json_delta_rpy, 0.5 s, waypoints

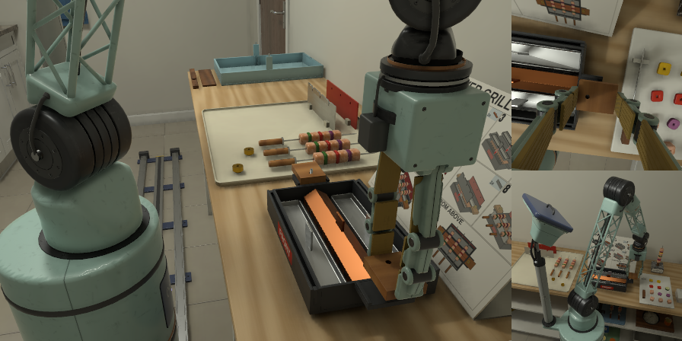R 462 -305 120, 0 0 -100, -2 -100 0, 69. Base. Camera 205 -698 482, 17 88 -45, 98 -20 -3

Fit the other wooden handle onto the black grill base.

{"arm": {"position": {"x": 0.0, "y": 0.7, "z": -28.0}, "grip": 0.33}}
